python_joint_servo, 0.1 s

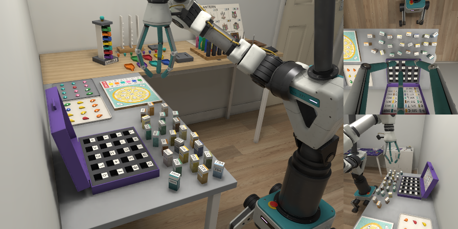R joints 150 43 -86 97 124 -115 7, 594 -210 274, 0 0 -100, 56 83 0, 30, tips 0 -21 199, 18 10 199, -18 10 200. Torso joints 108. Base. Camera 947 534 594, -42 -76 -49, -88 47 3
arm.servo_j([2.610, 0.755, -1.496, 1.695, 2.162, -2.009, 0.114])
arm.gripper.move(0.030)
arm.move_thumb(0.000, -0.021, 0.199)
arm.move_index(0.018, 0.010, 0.199)
arm.move_middle(-0.018, 0.010, 0.200)
torso.move(0.108)
base.move(0.000, 0.000, 0.000)

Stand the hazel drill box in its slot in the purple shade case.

arm.servo_j([2.602, 0.846, -1.512, 1.838, 2.173, -1.962, 0.246])
arm.move_index(0.019, 0.011, 0.200)
arm.move_middle(-0.019, 0.011, 0.200)
